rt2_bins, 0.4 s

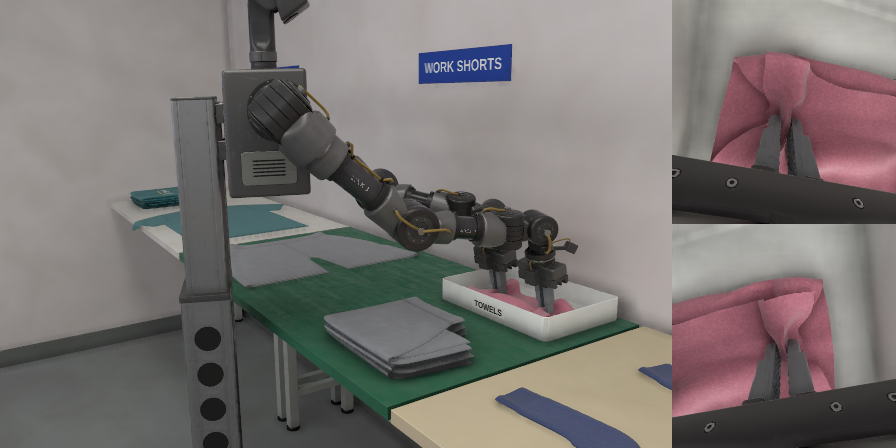R 693 -165 33, 19 7 -98, 37 -93 0, 10. L 635 -21 34, 18 8 -98, 37 -93 0, 9. Base. Camera 1 -1516 566, 13 97 -21, 99 -14 -3

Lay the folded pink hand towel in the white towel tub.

0 129 126 127 128 128 128 198 127 130 128 127 128 128 199 128 128 128
